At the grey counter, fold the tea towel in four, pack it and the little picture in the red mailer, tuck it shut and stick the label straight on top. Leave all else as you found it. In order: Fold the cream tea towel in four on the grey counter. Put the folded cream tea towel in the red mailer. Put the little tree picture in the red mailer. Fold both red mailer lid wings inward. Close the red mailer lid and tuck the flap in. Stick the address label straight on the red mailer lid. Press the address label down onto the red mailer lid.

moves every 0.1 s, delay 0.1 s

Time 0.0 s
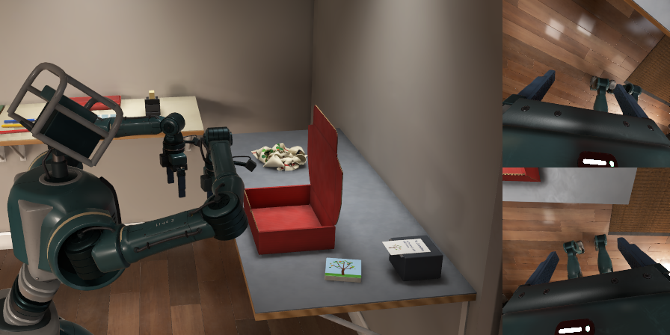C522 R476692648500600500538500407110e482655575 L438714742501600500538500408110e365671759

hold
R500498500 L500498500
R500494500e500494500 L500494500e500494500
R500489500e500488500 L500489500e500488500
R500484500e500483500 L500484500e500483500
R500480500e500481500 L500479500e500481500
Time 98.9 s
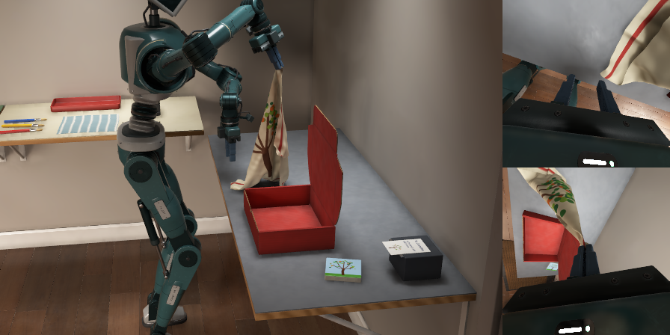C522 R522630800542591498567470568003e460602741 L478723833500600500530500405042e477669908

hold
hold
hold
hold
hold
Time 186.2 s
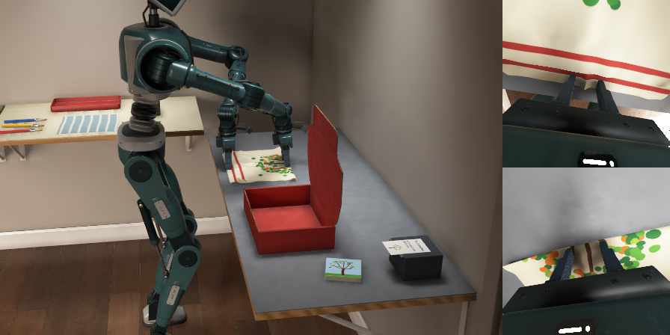C522 R533742867509600500511499401049e498657806 L476742861501600500511500401034e484651925

R499505500501500500490 L500503501500500501490
R499505500500500501490 L500503501500500501490
R499505500500500501490 L500503501500500500490
R500505500501500500490 L500503501500500500490
R500505500501500500490 L500503501500500500493
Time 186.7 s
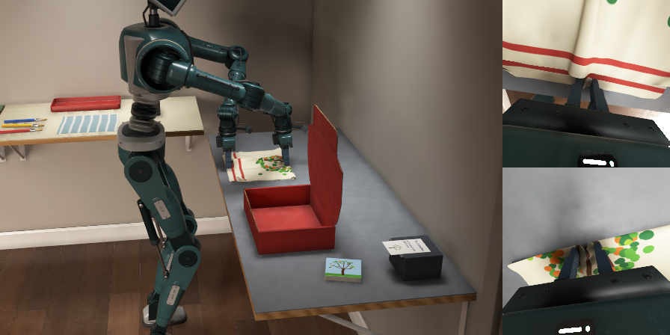C522 R533742868509600500511499401030e498657806 L476742861500600500511500401014e484651926

R499505500500500500490 L500503501500500500495
R499505500500500500490
R499505499500500500494
R499505499500500501494
hold
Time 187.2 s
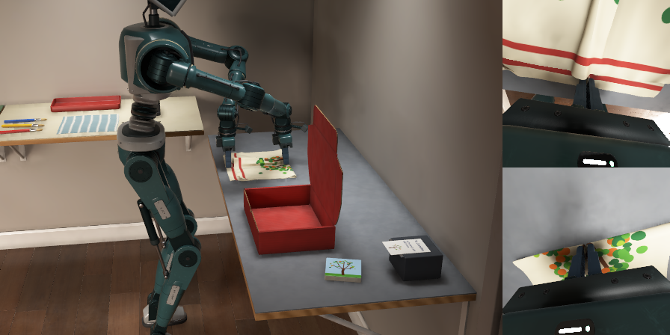C522 R533742868509600501511500401004e498657806 L476742861501600500511500401003e484651926

hold
hold
R500505499500500500500
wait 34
R499503499 L500501500
R499500499 L500498500
R499494500 L500492500
R500486500 L501485501
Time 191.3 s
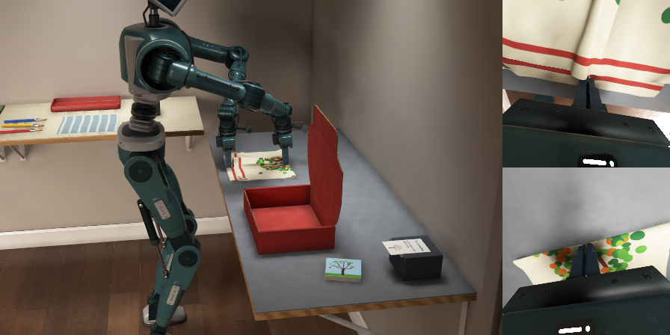C522 R533742867508600501511500401004e498656805 L475742861500600500511500401003e484650926

R500476500 L501476500
R499472499 L501472500
R500481500 L501482500
L500494500
Le501497499
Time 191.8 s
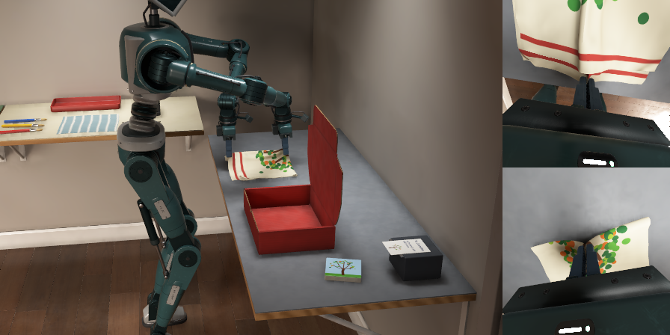C522 R533731867509600501511500401004e500651802 L476731861500600500511500401003e485645928

hold
hold
R500489500 L500490500
R500478500 L500479500
R500470500 L500471500
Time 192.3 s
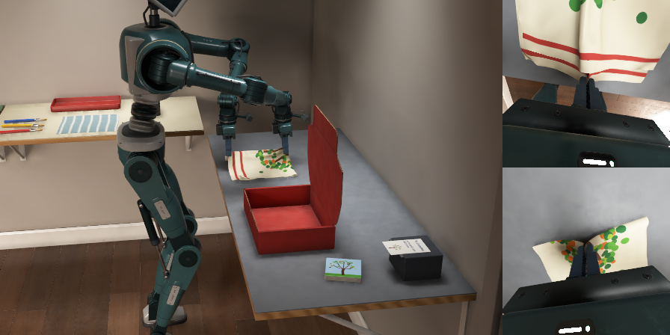C522 R533730867509600501511500401004e500650802 L476729861500600500511500401003e485643928

R500468500 L500468500e501480505
R501467499 L501467500e501478506
R500467499500501500500 L500467501500501501500e501477505
R498467493500508501500e502481490 L497467508500508501500
R496467487501515501500 L495467516500515500500
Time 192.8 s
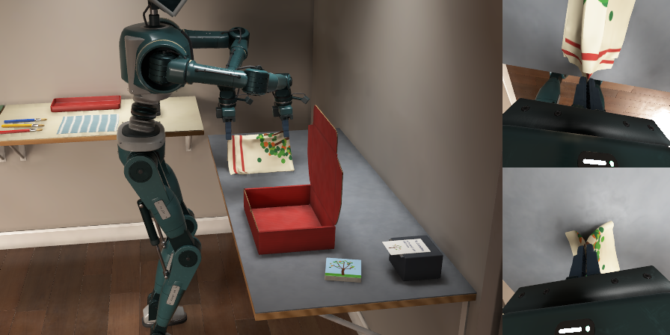C522 R533712867509600501510500400004e502641798 L476712861500600500510500401003e486632931

R494473485501517501500 L495473521500518500500
R493480484501518502500 L496480521500518500500
R493483484501518502500 L497483520500518500500
R491483484501518502500 L498483520500518500500
R489483485501518501500 L500483520500518500500
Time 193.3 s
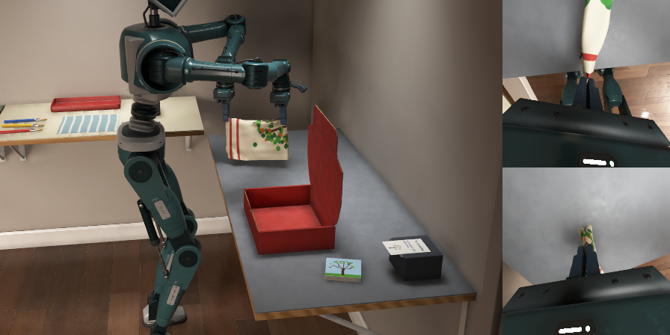C522 R529697858507600501475503403004e500632786 L473697873500600499474499403003e481620946

R488482486500518501500 L501483520501518500500
R487483486500518502500 L502483519501518500500
R486483486501518502500 L503482518500518500500
R484483487501518502500 L504482517500518500500
R483482488500518501500 L505483517501518500500
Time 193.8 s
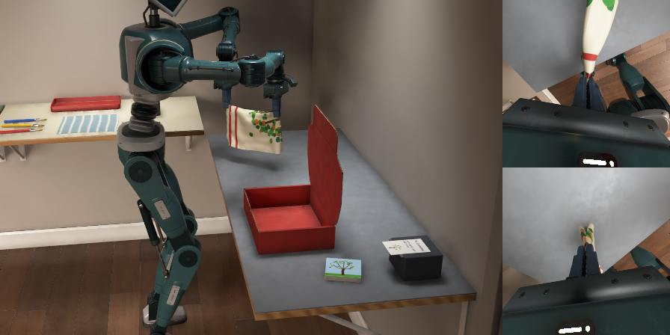C522 R521687850505600501443503418004e498627777 L474687883500600499443499418003e474615958

R483482489500518501500 L506483517501518500500
R482484489500518502500 L507484515500518500500
R481490490500518502500 L508490514500518500500
R480497491500518501500 L509497514500518500500
R479500493500519501500 L510501513501518500500e493501509
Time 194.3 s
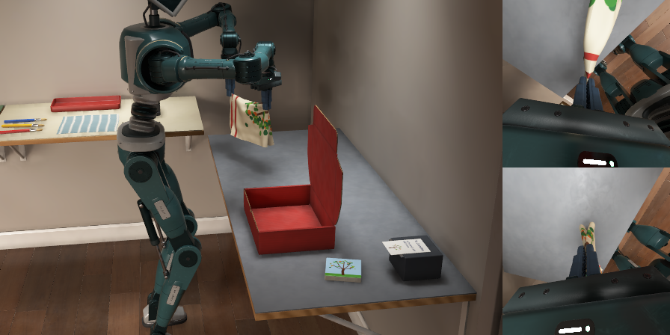C522 R511679845503600500418502443004e494624770 L478679892500600500418500443003e467614967

R479500494500519502500 L511501511501518500500
R478500495500518502500e496495492 L511500510500518500500
R477500496500518501500 L511500509500518500500
R477500497500518501500 L511500508500518499500
R478500498500517502500 L511500506500517499500
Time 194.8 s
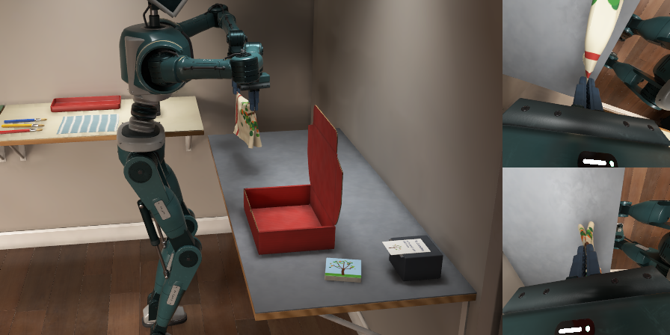C522 R500679842501600500404501472004e493622767 L484679897499600500404499471003e465616969

R487500499500510501500 L507500504500511500500
hold
R500500500
hold
hold
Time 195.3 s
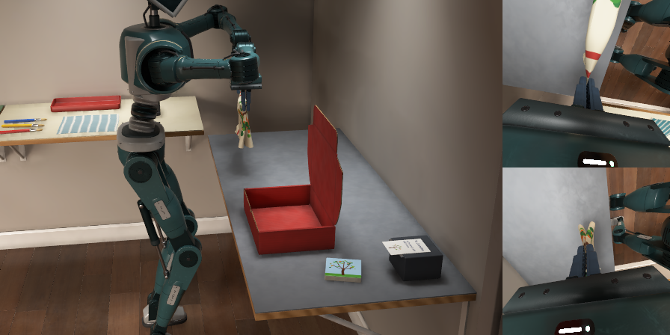C522 R494679842500600500401500487004e492622766 L487679899500600500401500487003e464617970

hold
hold
hold
hold
hold
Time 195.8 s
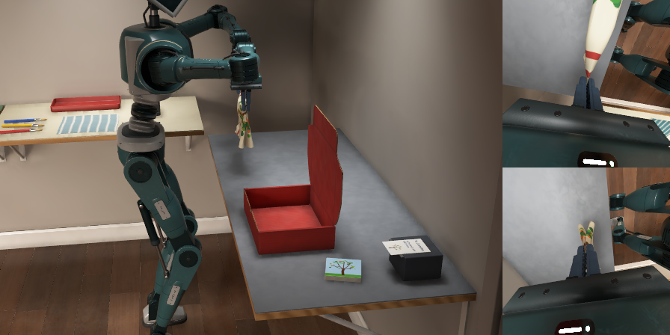C522 R494679842500600500401500487004e492622766 L487679899500600500401500487003e464617970

B500499500
B500496500
B499494500
B499492500
B499489500
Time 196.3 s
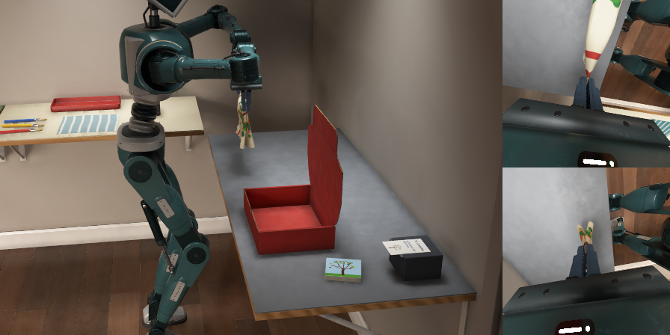C522 R494679840500600500401500487004e492622765 L487679897500600500401500487003e464617969

B499487500
B499485500
B498483499
B498480499
L500500499 B498478500
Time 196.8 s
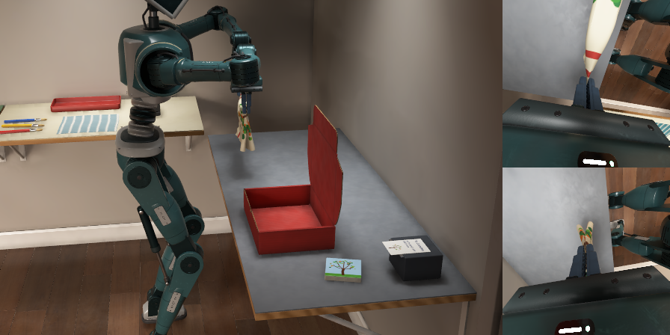C522 R494679831500600500401500487004e493622755 L487679888500600500401500487003e465617959

B498476500
B498475500
B497473499
B497471499
B497469500
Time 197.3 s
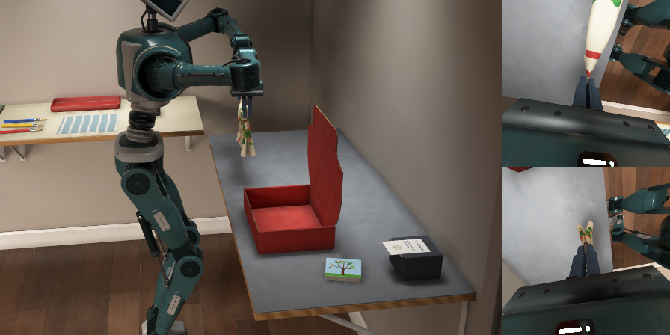C522 R495679819500600500401500487004e493622744 L488679876500600500401500487003e466617947

B497468500
B497467499
B497466499
B497464500
B496463500
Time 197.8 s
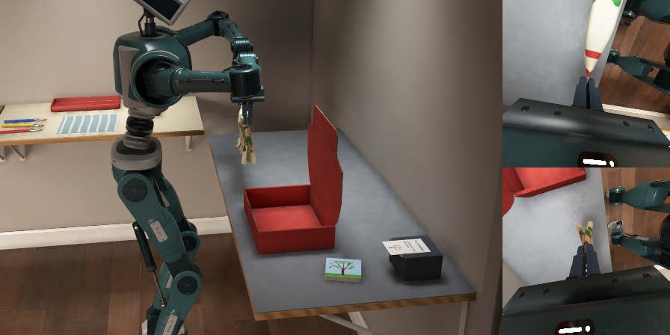C522 R495679798500600500401500487004e494622721 L489679855500600500401500488003e467617925

B496462499
R500500500500501500500 B497462499
R500500500 B497462499
B496461499
B496461500
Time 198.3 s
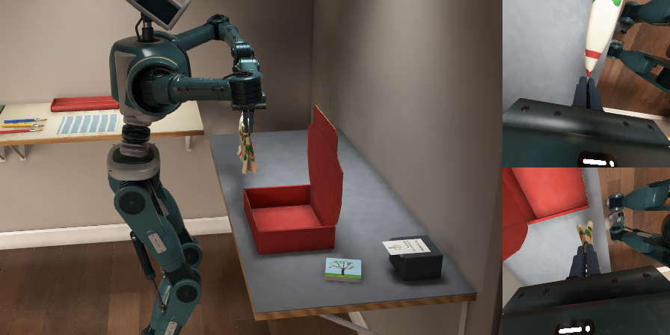C522 R496679779500600500401500488004e494622704 L489679836500600500401500488003e468617908

B496461500
B496461499
B497461499
B497461499
B496462500
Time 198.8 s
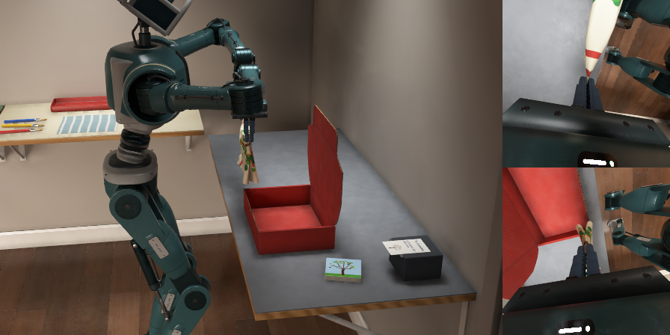C522 R497679757500600500401500489004e494622682 L490679814500600500401500488003e469617886

B496463500
B497464499
B497464499
B497465499
B497467500
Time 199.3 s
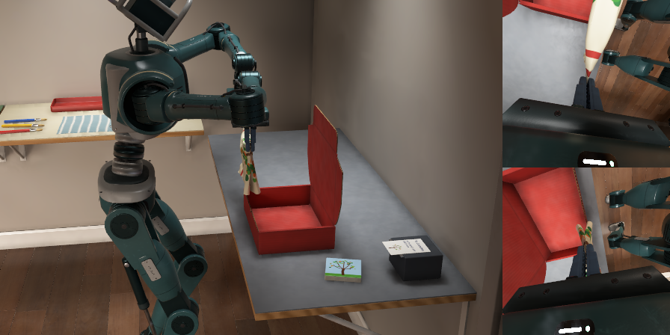C522 R497679736500600500401500489004e495622661 L491679793500600500401500488003e470617865

B497468500
B497470500
B497471499
B497473499
B498475500
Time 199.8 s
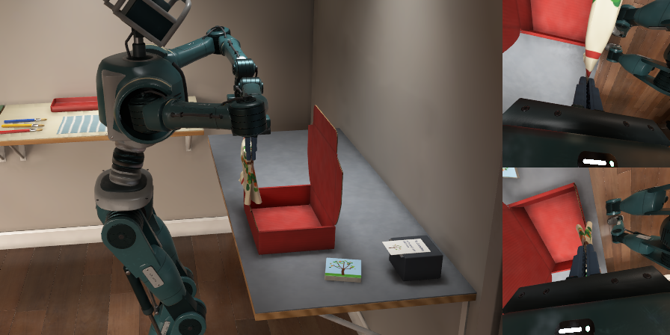C522 R498679718500600500401500489004e495622643 L491679775500600500401500489003e470617847

B498477500
B498478499
B498480499
B498483500
B499485500
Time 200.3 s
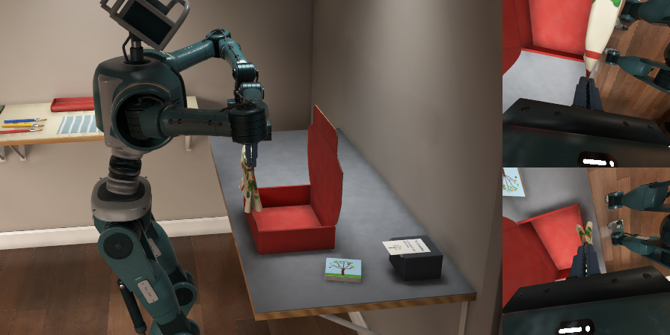C522 R498679705500600500401500489004e495622630 L492679762500600500401500489003e471617834

B499487500
B499490500
B499492500
B499494500
B500497500
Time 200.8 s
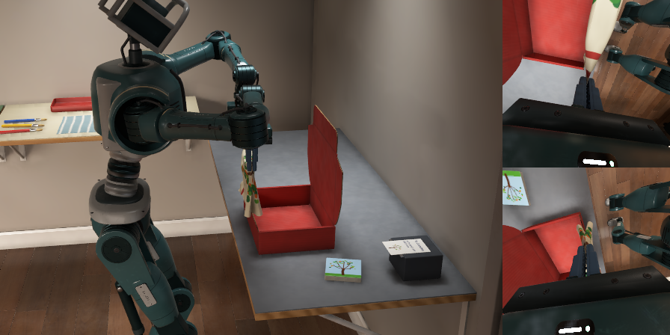C522 R498679698500600500401500489004e495622623 L492679755500600500401500489003e471617827

hold
hold
hold
hold
hold
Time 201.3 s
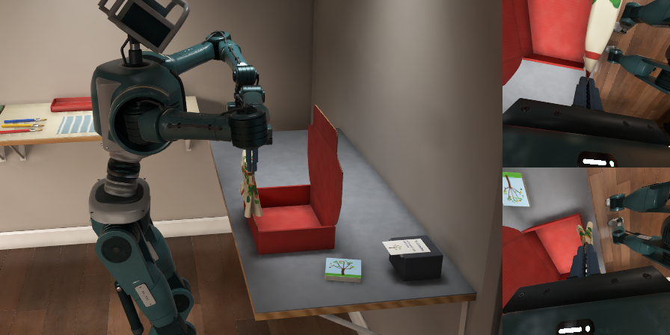C522 R498679698500600500401500489004e495622622 L492679755500600500401500489003e471617827

hold
hold
hold
R502518503 L499518502
R506535506500499500500 L500536505500499500500
